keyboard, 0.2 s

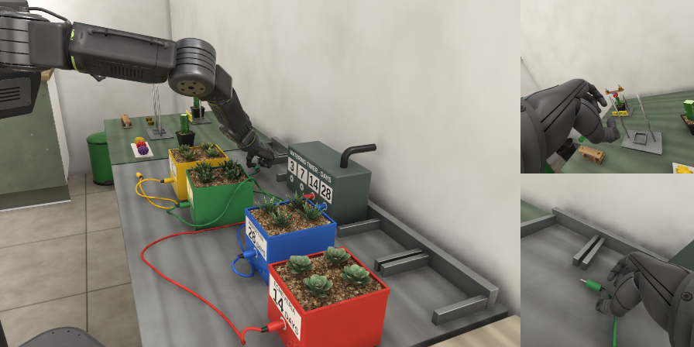R 0 459 1161, -13 93 33, 94 0 35, 10, tips 14 23 90, 14 56 91, 5 37 62, -8 34 55, -18 33 50. L -536 229 1447, 58 78 24, -40 53 -75, 14, tips 14 -20 91, 14 -58 91, 5 -37 63, -8 -34 56, -18 -32 50. Base. Camera 1300, 0 38 92, 100 -1 0

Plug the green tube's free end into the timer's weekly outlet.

R> d1 f6 s1 i1 q3
